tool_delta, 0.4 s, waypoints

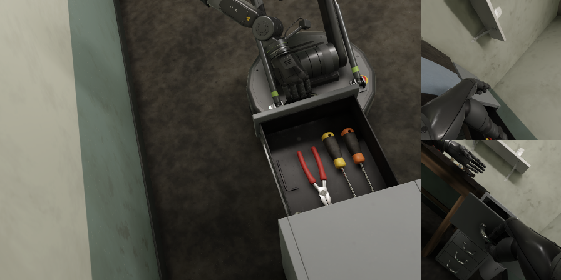R 92 985 603, 19 87 -45, 33 -49 -81, 0, tips 16 46 122, 20 55 126, 5 48 123, -12 51 121, -27 61 109. L 380 815 458, -100 1 -10, -9 27 96, 96, tips 15 12 123, 21 -106 124, 4 -106 125, -13 -107 122, -28 -104 102. Camera 1021, -16 88 44, 98 18 0

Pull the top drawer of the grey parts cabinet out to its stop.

R508457473499501498500t503528484i500477489m500495497r500498499l500500500 L500500500500500500500
